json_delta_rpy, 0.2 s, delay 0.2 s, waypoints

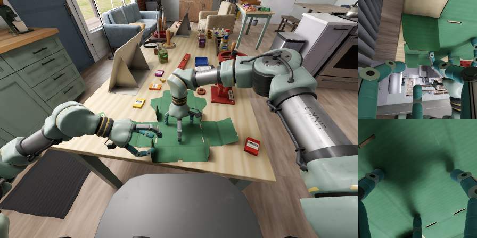R 506 -1 802, -9 0 -100, -51 86 5, 125, tips 0 -71 147, 61 35 147, -61 35 147. L 372 93 893, 12 -78 -62, 80 45 -40, 54, tips 0 39 146, 28 -16 146, -29 -17 145. Base. Head 0 47. Camera 105 2 1295, 68 0 -73, 0 -100 0

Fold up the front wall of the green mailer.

{"right": {"position": {"x": -1.1, "y": -0.3, "z": -15.0}, "rotation": {"roll": 0.2, "pitch": -0.5, "yaw": -0.8}, "thumb": {"thumb_x": 0.0, "thumb_y": -0.5, "thumb_z": 0.2}, "index": {"index_x": 0.7, "index_y": 0.5, "index_z": -0.3}, "middle": {"middle_x": -0.5, "middle_y": 0.3, "middle_z": -0.3}}, "left": {"position": {"x": -8.2, "y": -6.8, "z": 1.9}, "rotation": {"roll": -8.0, "pitch": -18.1, "yaw": -7.9}, "grip": 0.42, "thumb": {"thumb_x": 0.0, "thumb_y": -2.0, "thumb_z": 0.0}, "index": {"index_x": 4.6, "index_y": -2.3, "index_z": 1.3}, "middle": {"middle_x": -4.1, "middle_y": -1.8, "middle_z": 1.3}}, "base": {"forward": 0.2, "left": 0.6, "turn_left": 0.0}}
